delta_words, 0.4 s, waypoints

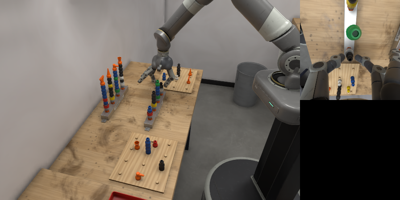R 46 737 1154, -5 100 0, -96 -5 29, 29, tips 0 -27 176, 30 117 164, 0 25 178, -30 118 163. Base. Camera 840, -1 60 80, 100 2 0

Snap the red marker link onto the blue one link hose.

R left 1 up 69 near 18 cw 1 open 1t500500500i500508494m500501500r500506494 B500500500
